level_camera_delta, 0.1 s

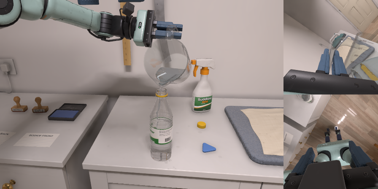R -42 -17 274, 0 100 0, 62 0 -79, 94. L 103 67 613, 97 9 -21, -17 89 -43, 13. Camera 411, -1 39 92, 100 2 0

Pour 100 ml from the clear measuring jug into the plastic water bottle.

R500500500 L500499499500500499487
